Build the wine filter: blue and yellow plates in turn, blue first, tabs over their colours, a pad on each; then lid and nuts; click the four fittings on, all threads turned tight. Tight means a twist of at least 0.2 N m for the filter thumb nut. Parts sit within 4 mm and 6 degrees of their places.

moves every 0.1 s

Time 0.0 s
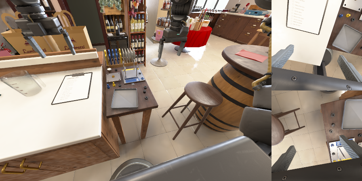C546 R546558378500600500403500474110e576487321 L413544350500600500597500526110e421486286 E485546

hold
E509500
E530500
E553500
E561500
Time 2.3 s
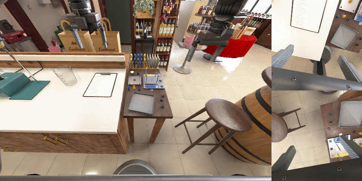C546 R582556361500600500400500499110e595488299 L446542367500600500600500500110e439487304 E500546

R500476500e501476500 L499476500e499476500
R500476499e500476500 L500476500e499476500
R500476499e500476500 L500476500e500476500
R500475500e500476500 L500475500e500476500
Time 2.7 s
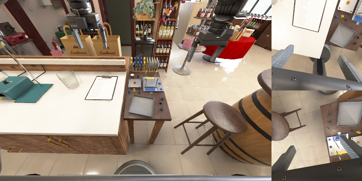C546 R582556361500600500400500499110e595488299 L446542367500600500600500501110e439487304 E500546

R500475500e500476500 L500475500e500476500
R500475500e500476500 L500475500e500476500
R500476500e500476500 L500476500e500476500
R500474500e499475500 L500474500e500475499
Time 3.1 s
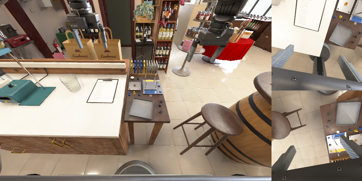C546 R582556361500600500400500499110e595487299 L446542367500600500600500501110e439486304 E500546

R500475500e500475500 L500475500e499475500
R500475499e500475500 L500475500e499475500
R500476499e501476500 L500476500e499476500
R499475500e500476500 L500475500e500476500
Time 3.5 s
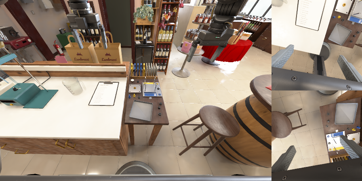C546 R582556361500600500400500499110e595488299 L446543368500600500600500501110e439487304 E500546

R500475500e499475500 L500475500e500476500
R500475500e499475500 L500475500e500475500
R500478500e501476500 L500478500e497475499
R499482500e504479501 L499481499e493476500
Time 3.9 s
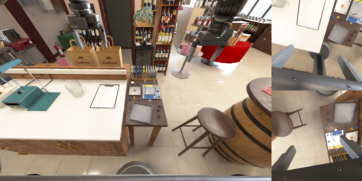C546 R582557361500600500400500499110e595488299 L446543368500600500600500500110e439487304 E500546

R500487499e503485500 L499487499e494482500
R500492500e502491500 L500493500e497491500
hold
hold
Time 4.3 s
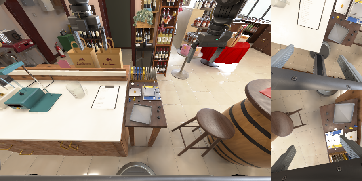C546 R582558361500600500400500499110e596487299 L446544368500600500600500500110e437486305 E500546

R500500500
hold
hold
hold
B500500497
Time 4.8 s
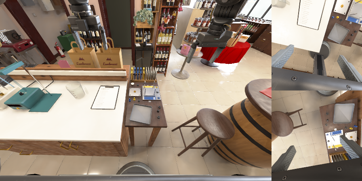C546 R582558361500600500400500499110e596487299 L446544368500600500600500501110e437486304 E500546

B500500491
B500500484
B500500477
R502500499 B500500470
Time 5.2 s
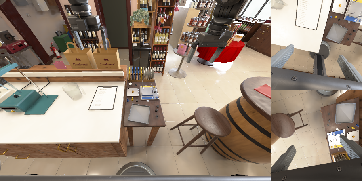C546 R582558361500600500400500499110e596487299 L446544368500600500600500501110e437486304 E500546

L502499499 B500500463
R502500499 L502499499 B500500458
B500500452
L501499500 B500500446
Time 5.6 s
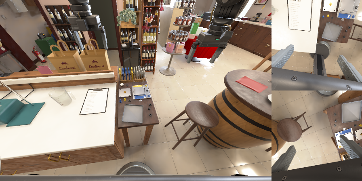C546 R582558361500600500400500499110e598487297 L446544367500600500600500500110e439486305 E500546

B500500440
R501499499 B500500436
B500500432
R501499498 B500500427
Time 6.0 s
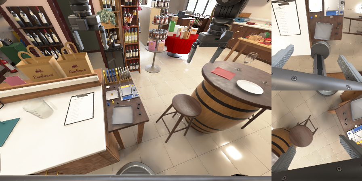C546 R582558361500600500400500499110e596487298 L446544368500600500600500501110e438486304 E500546

L501500499 B500500422
B500500420
B500500416
B500500414
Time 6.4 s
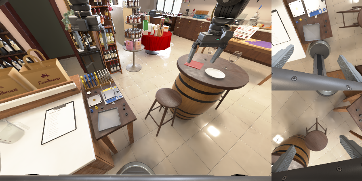C546 R582558360500600500400500499110e597487298 L447544368500600500600500500110e438486304 E500546

R501500499 B500500412
B500500411
L500499499 B500500409
B500500410
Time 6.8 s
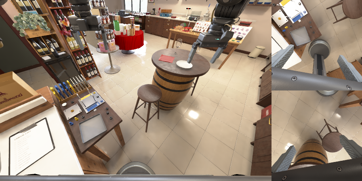C546 R582558360500600500400500499110e597487298 L446544368500600500600500501110e438486304 E500546

B500500410
B500500410
B500500411
B500500412
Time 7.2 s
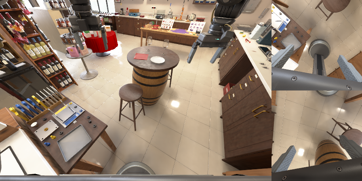C546 R582558360500600500400500499110e597487298 L447544368500600500600500501110e438486304 E500546

B500500415
B500500417
B500500421
B500500424
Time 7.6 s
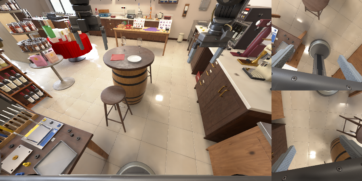C546 R582558360500600500400500499110e596487298 L447544368500600500600500501110e438486304 E500546

B500500428
R499499500 B500500433
B500500437
B500500442
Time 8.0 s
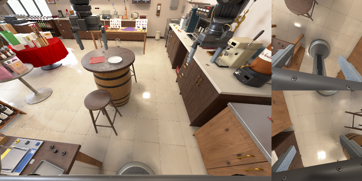C546 R582558361500600500400500499110e596487298 L447544368500600500600500501110e438486304 E500546

L498500499 B500500448
B500500455
R498500500 B500500460
B500500466
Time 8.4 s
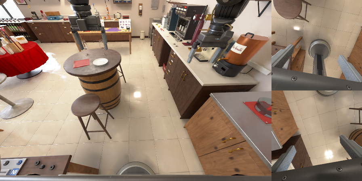C546 R582558361500600500400500499110e596487299 L446544368500600500600500500110e437486304 E500546

L498499500 B500500473
R498499500 B500500480
B500500486
R498499500 L498500499 B500500493
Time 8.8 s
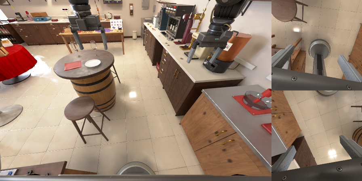C546 R582558361500600500400500499110e596487299 L446544368500600500600500501110e437486304 E500546

hold
hold
R499500500 L499500500
hold
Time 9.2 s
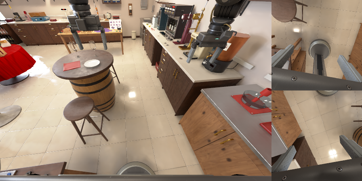C546 R582558361500600500400500499110e596487299 L446544367500600500600500501110e437486304 E500546

hold
L501500500
hold
hold
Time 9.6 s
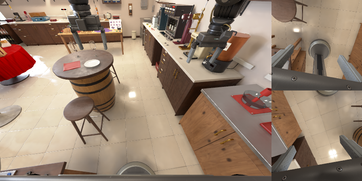C546 R582558361500600500400500499110e596487299 L446544367500600500600500501110e437486304 E500546

hold
B501500500
B503500500
B506500500
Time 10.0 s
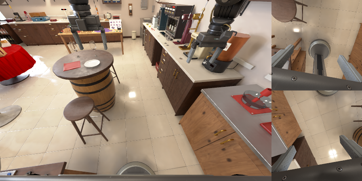C546 R582558361500600500400500499110e596487299 L446544368500600500600500501110e437486305 E500546

B509500500
B513500499
B516500499
B519500499
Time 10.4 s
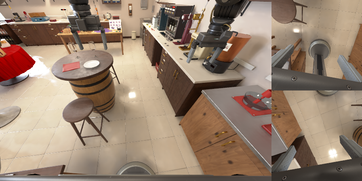C546 R582558361500600500400500499110e596487299 L446544368500600500600500501110e437486305 E500546

B522500500
B525500500
B528500500
B530500499
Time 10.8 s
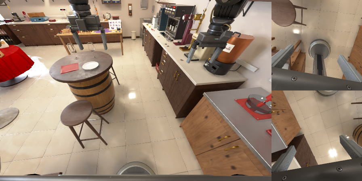C546 R582558361500600500400500499110e596487299 L446544368500600500600500501110e437486305 E500546

B533500499
B536500499
B539500499
B541500499
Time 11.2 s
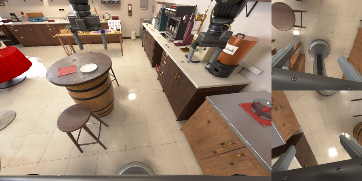C546 R582558361500600500400500499110e596487299 L446544368500600500600500501110e437486305 E500546

B545500499
B548500499
B550500499
B551500499
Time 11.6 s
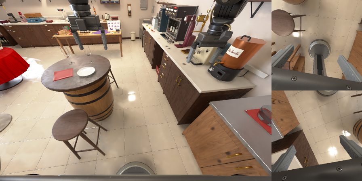C546 R582558361500600500400500499110e596487299 L446544368500600500600500501110e437486305 E500546

B554500499
B556500499
B558500499
B560500499
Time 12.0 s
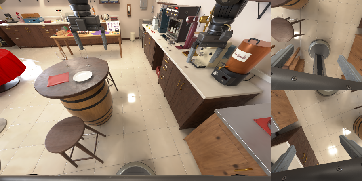C546 R582558361500600500400500499110e596487299 L446544368500600500600500501110e437486305 E500546

B562500498
B564500498
B565500498
B567500499
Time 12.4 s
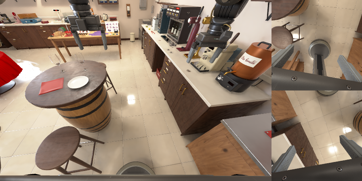C546 R582558361500600500400500499110e596487299 L446544367500600500600500501110e437486304 E500546

B569500499
B570500498
B572500498
B572500498
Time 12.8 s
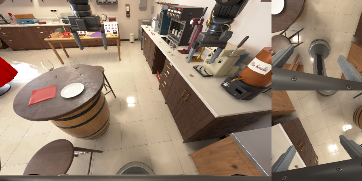C546 R582558361500600500400500499110e596487299 L446544368500600500600500501110e437486305 E500546

B573500499
B574500498
B575500498
B576500498
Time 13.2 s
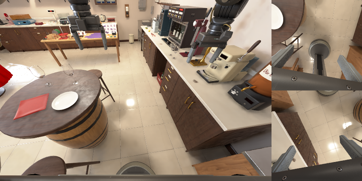C546 R582558361500600500400500499110e596487299 L446544368500600500600500501110e437486305 E500546

B575500498
B576500498
B577500498
B577500499
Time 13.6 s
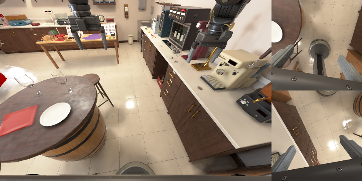C546 R582558361500600500400500499110e596487299 L446544367500600500600500501110e437486304 E500546

B577500499
B576500498
B576500498
B576500498
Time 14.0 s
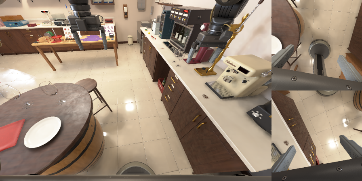C546 R582558361500600500400500499110e596487299 L446544367500600500600500501110e437486304 E500546

B575500498
B575500498
B574500498
B573500499
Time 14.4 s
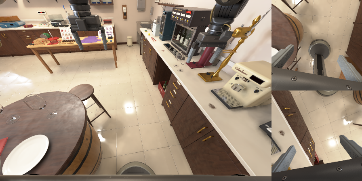C546 R582558361500600500400500499110e596487299 L446544367500600500600500501110e437486304 E500546

B571500499
B570500499
B569500498
B568500498
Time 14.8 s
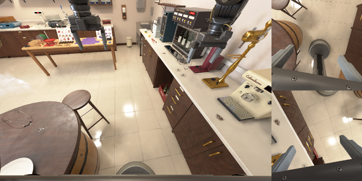C546 R582558361500600500400500499110e596487299 L446544367500600500600500501110e437486304 E500546

B566500498
B565500498
B564500499
B562500499
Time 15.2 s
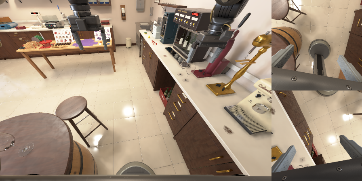C546 R582558361500600500400500499110e596487299 L446544367500600500600500501110e437486304 E500546

B559500499
B557499498
B555499499
B553500500
